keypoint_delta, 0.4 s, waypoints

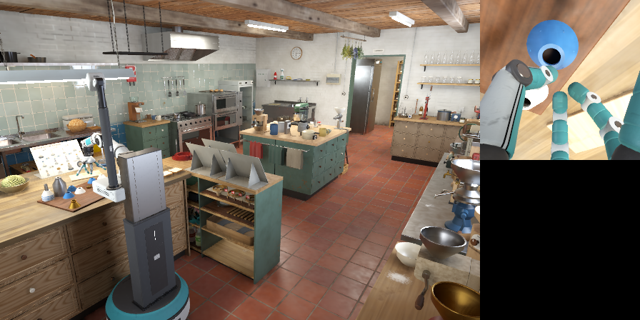R -1286 877 2495, 0 100 -1, -66 1 75, 19, tips 0 -18 147, 112 -36 129, 10 14 147, -10 14 147, -113 -37 129. Base. Camera 975, 0 30 96, 100 0 0

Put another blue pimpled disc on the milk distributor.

R501548497502500498496499504t500500500i500500501m500500500r500500500l501501501 B500500500
